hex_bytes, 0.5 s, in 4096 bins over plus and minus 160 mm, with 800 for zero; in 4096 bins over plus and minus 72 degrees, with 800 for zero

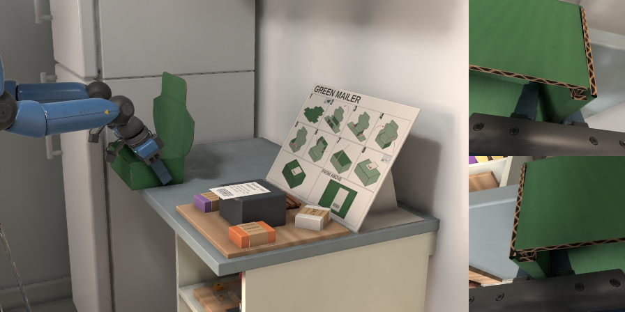R -188 485 1535, 46 86 21, -44 2 90, 14. L -280 475 1729, 48 85 21, -43 1 90, 26. Base. Camera 1350, 0 27 96, 100 0 0

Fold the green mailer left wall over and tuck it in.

8037A5813800800800ED77CE86C7B47F9800807FFF800800800
